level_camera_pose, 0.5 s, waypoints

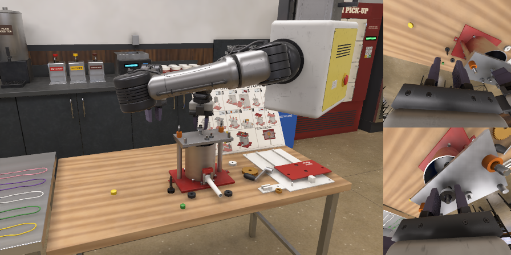R 43 392 1165, 0 100 -1, 98 0 -18, 32. L -148 342 1109, 1 100 0, 86 0 50, 29. Base. Camera 631, 0 33 95, 100 -1 0
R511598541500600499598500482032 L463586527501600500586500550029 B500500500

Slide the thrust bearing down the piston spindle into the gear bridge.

R511603541499600499598501482022 L463586527501600500587500550029
